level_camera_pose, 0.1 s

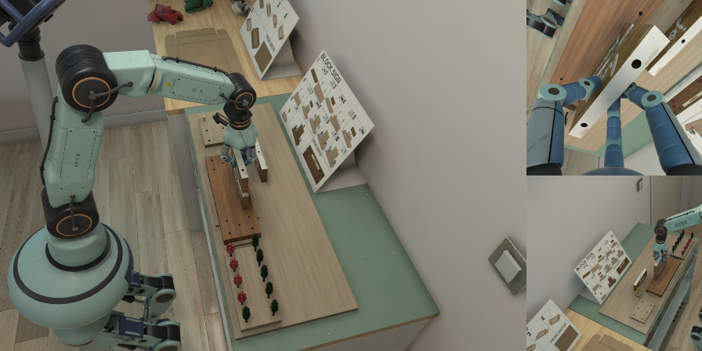R -41 860 830, 3 100 4, 93 -5 35, 10, tips 0 -27 147, 5 4 146, -6 3 145. Base. Camera 1033, 2 74 67, 100 -2 0
R490715457503600504593495535010t500500500i500500500m500500500 B500500500

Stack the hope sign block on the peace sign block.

R490716457503600504593495535008t500516494i483489488m516491489
